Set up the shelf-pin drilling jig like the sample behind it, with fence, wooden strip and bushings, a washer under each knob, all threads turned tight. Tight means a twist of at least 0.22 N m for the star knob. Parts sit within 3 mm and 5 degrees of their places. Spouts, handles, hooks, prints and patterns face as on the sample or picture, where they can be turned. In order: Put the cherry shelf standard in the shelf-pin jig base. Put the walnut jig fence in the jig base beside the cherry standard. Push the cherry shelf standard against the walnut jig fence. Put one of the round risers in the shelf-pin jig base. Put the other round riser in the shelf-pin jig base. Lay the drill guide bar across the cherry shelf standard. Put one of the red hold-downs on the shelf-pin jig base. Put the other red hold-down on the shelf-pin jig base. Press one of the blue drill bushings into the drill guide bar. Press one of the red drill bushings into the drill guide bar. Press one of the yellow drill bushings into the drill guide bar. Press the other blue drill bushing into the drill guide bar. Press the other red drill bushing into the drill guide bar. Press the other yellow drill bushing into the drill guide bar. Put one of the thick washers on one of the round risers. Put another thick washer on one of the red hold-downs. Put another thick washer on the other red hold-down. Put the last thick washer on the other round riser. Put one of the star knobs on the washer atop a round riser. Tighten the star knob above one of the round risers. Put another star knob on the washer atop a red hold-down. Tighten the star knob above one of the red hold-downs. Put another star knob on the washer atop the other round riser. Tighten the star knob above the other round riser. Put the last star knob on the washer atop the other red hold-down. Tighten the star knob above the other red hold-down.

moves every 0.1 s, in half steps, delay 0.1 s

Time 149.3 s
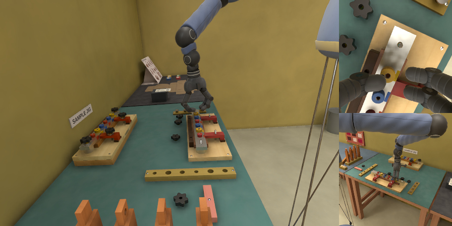C521 R528586480507600503596492527026t500475659i515524661m485523660e576447553

R512514502
R505516498
R503512497
hold
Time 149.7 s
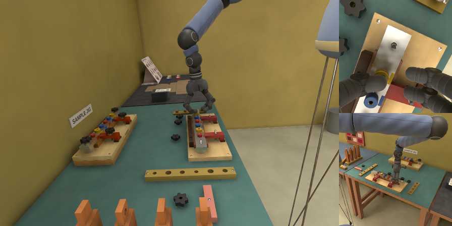C521 R530589480507600502596493527025t500476656i515524661m485523660e579449554

Rt500498503
hold
Rt500498504
R504496499t500500502i500498499m500499499
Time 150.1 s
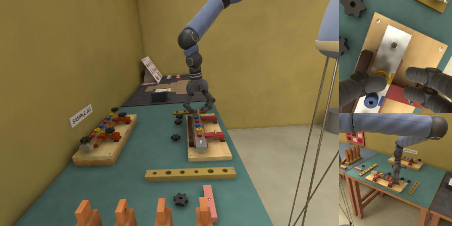C521 R530589481507600502596493527025t500476657i515524661m485523660e579449555

R504478501t500503500i500495498m500496498e503486503
R496470516500492500500t500508497i500492497m500493497e511478506
R485474541499478502500t500510495i500491496m500491497
R476486561499468502500t500498501i500502501m500502501
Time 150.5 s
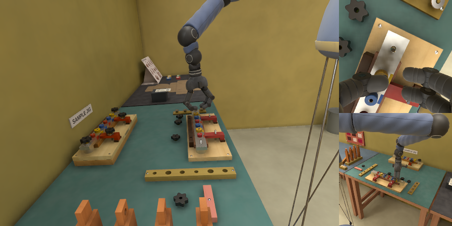C521 R529585483506600502595493531016t500480656i515518658m485519658e580446556

R472496571499464504500t500495503
R470504570499464504500
R472508571499466504500
R470510570498466506500e529496513
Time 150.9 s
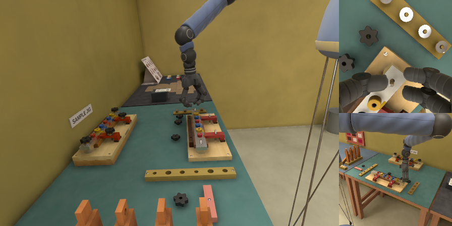C521 R523585499504600502583496555021t500478658i515521660m485521659e588444559

R472512571498464506500e526492511
R473518569498464506500m500500501
R474524565499466504500
R480528555499474504500
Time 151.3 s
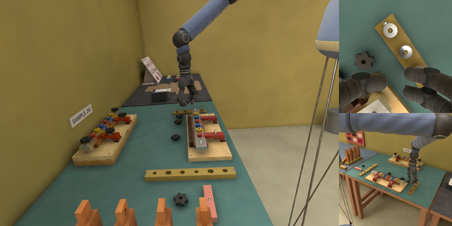C521 R516589515501600501566499575022t500477659i515521660m485522660e593443562

R488528534499482504500
R494522517499490502500
hold
R501498498
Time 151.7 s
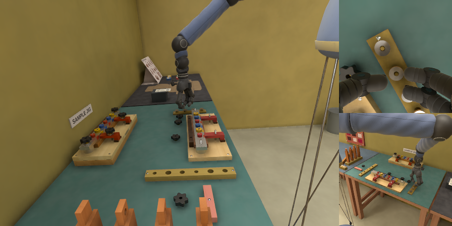C521 R513595522500600499556501583022t500477659i515521660m485522660e593445562

hold
hold
R499508497502500501500
R497518497
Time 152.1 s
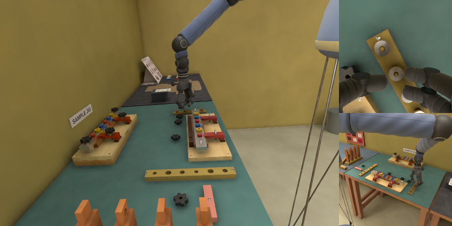C521 R514595522499600500557501582022t500477659i515521660m485522660e593445562

R497518497502502501500
R501512498t500504500i500496500m500496500
R503506499t500505500i500495500m500495500
Rm500495500
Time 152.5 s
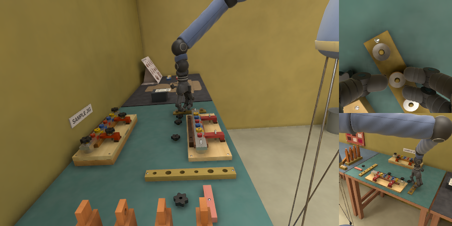C521 R513599522499600501557500582019t500479659i515520660m485520660e591447561

R501498496t500504500i500495500m500495500
Rt500503500i500495500m500495500
Rt500499500i500499500m500499500
Rt500500498i500500499m500498498
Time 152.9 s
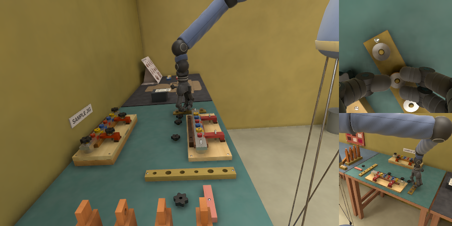C521 R513599522499600501557500582011t500482659i515515660m485516661e591447561

Rt500501498m500498498
Rt500503499i500498499m500497499
R503494499t500502500i500499500m500498500
R503486499
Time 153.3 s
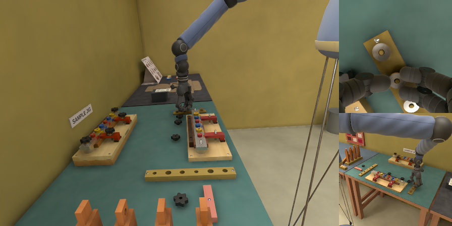C521 R513600522499600501557500582011t500482658i515515659m485516660e591447561

R501476496t500502499i500498499
R503466491t500503499m500497499
R509460482502502501500
R517456459500504500500e504484501
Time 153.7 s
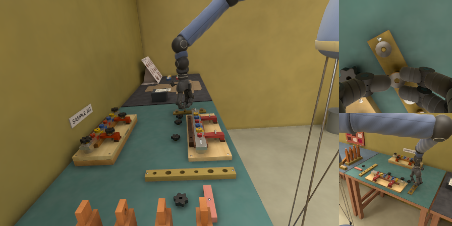C521 R514593520499600501558500582010t500482659i515515660m485515660e594445562

R525454437500506500500e498484499
R530458422500508500500e494490498
R536466417500510500500e494496498
R534472419500510500500t500503498
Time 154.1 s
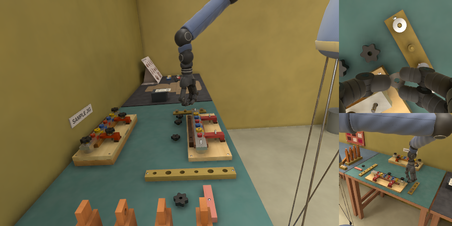C521 R519586507498600501562500579010t500482659i515515660m485515660e594442562

R532486422499508497500
R523504442499506497500
R513512464
R506508483
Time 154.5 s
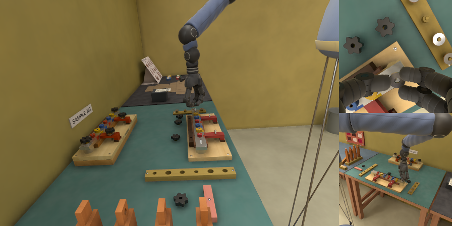C521 R524585493499600501566500575010t500482659i515515660m485515660e590443560

hold
hold
hold
hold
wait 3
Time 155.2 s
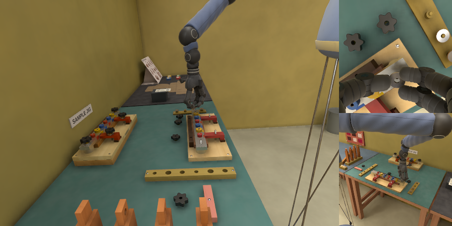C521 R525585492499600501566500575010t500482659i515515660m485515660e589443560

R501498498
R501500498498500499500
R501502498496500499500
R503504499
R503506499498500499500
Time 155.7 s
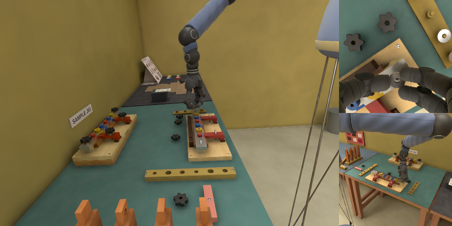C521 R524586492499600499566501575010t500482659i515515660m485515660e589444560

R501506498
R501506498
R501508496
R501510498
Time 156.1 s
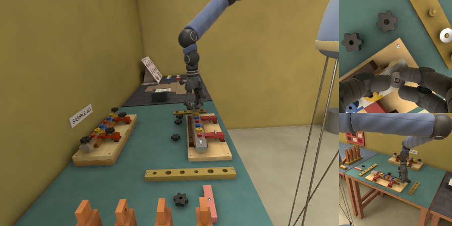C521 R525588492500600498566501575010t500482659i515515660m485515660e589445560

R501508498
R501508498
R501494498
hold
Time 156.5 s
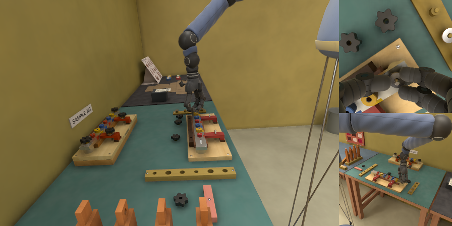C521 R525590492500600498566501575010t500482659i515515660m485515660e588446560

hold
hold
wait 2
R501498496
R501502496498500499500
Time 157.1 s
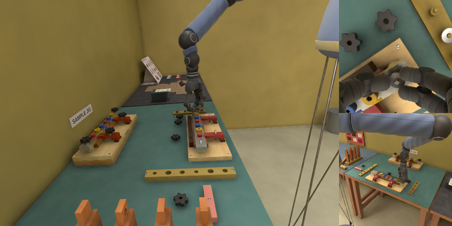C521 R525590492500600498566501575010t500482659i515515660m485515660e589446560

R503504499
R503506499497500501500
R503504497497500501500
hold
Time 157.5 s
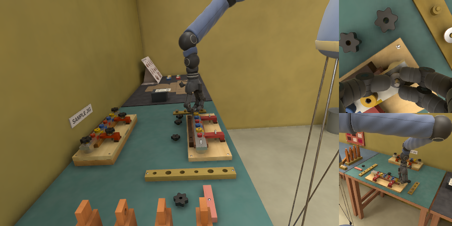C521 R525591492500600496566503575010t500482659i515515659m485515660e589447560

R501500498
hold
R501498498
Rt500502499i500499500m500498499
Rt500501500i500499500m500499500
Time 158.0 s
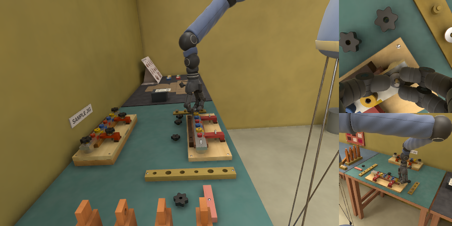C521 R525591492500600496566503575010t500482659i515515659m485515660e590447560

R501496498t500499500i500501500m500501500
Rt500497500i500503500m500503500
Rt500495500i500505500m500505500
Rt500495500i500505500m500505500
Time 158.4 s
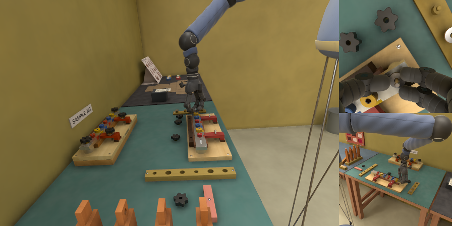C521 R525591492500600496566503575013t500480659i515516659m485517660e590447560

hold
hold
hold
R503482499
